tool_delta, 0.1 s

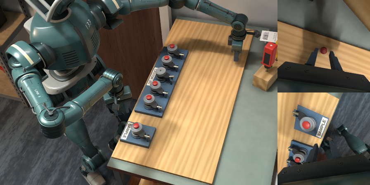R -234 1270 1002, 1 100 0, -97 1 -25, 37. L 307 1350 1350, 0 100 1, -27 1 -96, 37. Base. Camera 1390, -9 75 65, 99 12 0

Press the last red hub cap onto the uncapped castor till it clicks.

R500500500500500500500 L499500510500500500500 B500500500
